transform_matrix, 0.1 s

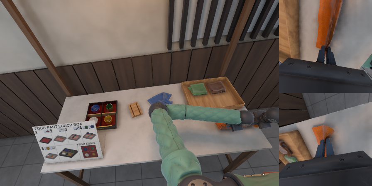R 558 -374 874, 32 1 -95, -95 -1 -32, 7. L 558 -203 875, 32 0 -95, -95 0 -32, 7. Base. Camera 46 353 1878, 67 4 -74, -6 -99 -10
right matrix: 0.006 -0.947 0.323 0.558 -1.000 -0.005 0.005 -0.374 -0.003 -0.323 -0.947 0.874; gripper: 0.007
left matrix: 0.004 -0.948 0.318 0.558 -1.000 -0.003 0.002 -0.203 -0.001 -0.318 -0.948 0.875; gripper: 0.007
base: 0.000 0.000 0.000

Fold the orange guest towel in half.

right matrix: 0.006 -0.932 0.363 0.545 -1.000 -0.006 0.003 -0.374 -0.001 -0.363 -0.932 0.863
left matrix: 0.004 -0.931 0.366 0.545 -1.000 -0.002 0.007 -0.203 -0.006 -0.366 -0.931 0.864
